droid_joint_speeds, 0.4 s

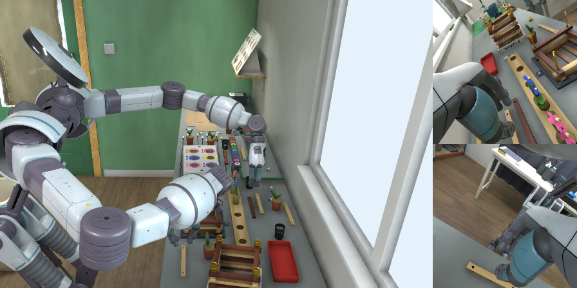R joints 108 53 -90 106 113 -106 -123, 557 -257 134, 0 0 -100, -100 0 0, 27, tips 21 34 153, 34 82 155, 9 81 154. L joints 115 34 -100 64 129 -64 -71, 860 146 135, 0 0 -100, -1 100 0, 30, tips 21 -33 153, 34 -83 155, 10 -83 155. Torso joints 445. Base. Camera 594 -1276 976, 6 90 -42, 100 -5 3

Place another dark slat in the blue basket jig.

[0.00, 0.00, 0.00, 0.01, 0.00, 0.00, 0.00, 0.77, 0.000, 0.000, 0.000, 0.000, 0.000, 0.000, 0.000, 0.000, 0.000, -0.23, -0.08, -0.03, -0.14, -0.01, 0.14, -0.17, 0.75, 0.000, 0.000, 0.000, 0.000, 0.000, 0.000, 0.000, 0.000, 0.000, 0.000, 0.000, 0.000, 0.000]
